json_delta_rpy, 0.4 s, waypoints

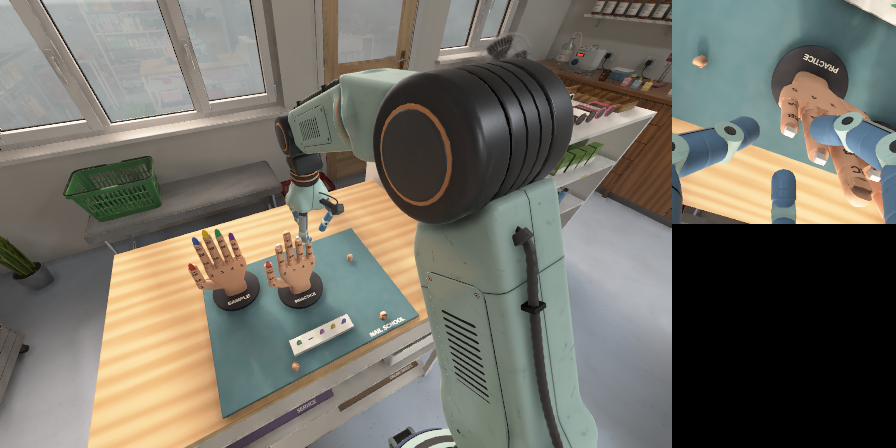R 502 18 250, 1 -2 -100, 12 99 -2, 40, tips 0 -27 146, 24 14 146, -24 14 146. Base. Camera 47 173 712, 66 -32 -68, -44 -90 0

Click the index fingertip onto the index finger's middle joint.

{"arm": {"position": {"x": -41.1, "y": -66.4, "z": -54.0}, "rotation": {"roll": 0.6, "pitch": -0.1, "yaw": -25.2}, "grip": 0.29, "thumb": {"thumb_x": 0.0, "thumb_y": -0.8, "thumb_z": 0.4}, "index": {"index_x": 0.0, "index_y": -0.3, "index_z": -0.7}, "middle": {"middle_x": -0.9, "middle_y": 0.6, "middle_z": -0.3}}, "base": {"forward": 0.0, "left": 0.1, "turn_left": 0.0}}
